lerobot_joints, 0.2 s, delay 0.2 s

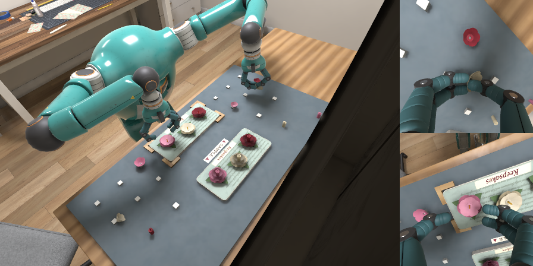R joints 127 70 -65 119 112 -99 -2, 423 -136 74, 0 0 -100, 12 99 0, 50, tips 0 -34 131, 12 33 132, -12 33 132. L joints 142 93 -94 120 -78 90 96, 468 296 53, 13 11 -99, 74 65 17, 0, tips 0 10 129, 12 -4 130, -12 -3 131. Torso joints 319. Base. Camera 947 -353 715, -52 37 -77, 65 76 -7
{"right_j1.pos": 126.9, "right_j2.pos": 69.9, "right_j3.pos": -65.2, "right_j4.pos": 119.0, "right_j5.pos": 111.6, "right_j6.pos": -99.0, "right_j7.pos": -2.2, "right_grip.pos": 40, "right_thumb_x.pos": 0.0, "right_thumb_y.pos": -34.1, "right_thumb_z.pos": 131.5, "right_index_x.pos": 11.5, "right_index_y.pos": 33.4, "right_index_z.pos": 132.5, "right_middle_x.pos": -11.5, "right_middle_y.pos": 33.0, "right_middle_z.pos": 132.4, "left_j1.pos": 142.0, "left_j2.pos": 93.3, "left_j3.pos": -94.4, "left_j4.pos": 120.4, "left_j5.pos": -78.2, "left_j6.pos": 90.2, "left_j7.pos": 96.4, "left_grip.pos": 0, "left_thumb_x.pos": 0.0, "left_thumb_y.pos": 9.8, "left_thumb_z.pos": 129.2, "left_index_x.pos": 11.5, "left_index_y.pos": -3.6, "left_index_z.pos": 130.4, "left_middle_x.pos": -11.5, "left_middle_y.pos": -3.4, "left_middle_z.pos": 131.4, "t1.pos": 319.3, "forward.pos": 0.0, "left.pos": 0.0, "turn_left.pos": 0.0}

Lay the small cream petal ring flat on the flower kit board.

{"right_j1.pos": 120.7, "right_j2.pos": 84.0, "right_j3.pos": -63.7, "right_j4.pos": 120.3, "right_j5.pos": 111.4, "right_j6.pos": -98.3, "right_j7.pos": -26.5, "right_grip.pos": 40, "right_thumb_x.pos": 0.0, "right_thumb_y.pos": -34.2, "right_thumb_z.pos": 131.4, "right_index_x.pos": 11.5, "right_index_y.pos": 33.2, "right_index_z.pos": 132.2, "right_middle_x.pos": -11.5, "right_middle_y.pos": 33.2, "right_middle_z.pos": 132.4, "left_j1.pos": 138.8, "left_j2.pos": 93.3, "left_j3.pos": -94.7, "left_j4.pos": 122.8, "left_j5.pos": -84.0, "left_j6.pos": 84.1, "left_j7.pos": 82.9, "left_grip.pos": 0, "left_thumb_x.pos": 0.0, "left_thumb_y.pos": 8.4, "left_thumb_z.pos": 128.5, "left_index_x.pos": 11.5, "left_index_y.pos": -2.4, "left_index_z.pos": 129.4, "left_middle_x.pos": -11.5, "left_middle_y.pos": -2.3, "left_middle_z.pos": 130.3, "t1.pos": 319.4, "forward.pos": -0.1, "left.pos": 0.0, "turn_left.pos": 0.0}
